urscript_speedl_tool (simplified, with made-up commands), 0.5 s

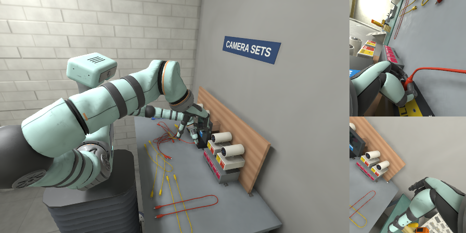R 73 280 404, 0 100 0, 97 0 26, 60, tips 13 -10 103, 13 88 104, 5 36 64. L 193 747 954, 32 94 8, -24 -1 97, 0, tips 17 -31 89, 16 -49 91, 6 -38 53. Base. Camera 779, 2 48 87, 100 -5 0

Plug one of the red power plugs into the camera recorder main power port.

right: speedl(in_tool([0.002, 0.004, 0.001, 0.00, 0.00, 0.00]), a=5)
right: rq_move(65)
right: set_thumb([0.000, 0.000, 0.000])
right: set_index([0.000, 0.000, 0.000])
right: set_middle([0.000, 0.000, 0.000])
left: speedl(in_tool([0.012, -0.003, -0.001, 0.00, -0.01, 0.02]), a=5)
left: rq_move(255)
left: set_thumb([0.001, 0.032, 0.016])
left: set_index([-0.005, -0.032, 0.021])
left: set_middle([0.000, 0.000, 0.000])
set_base([0.000, 0.000, 0.000])
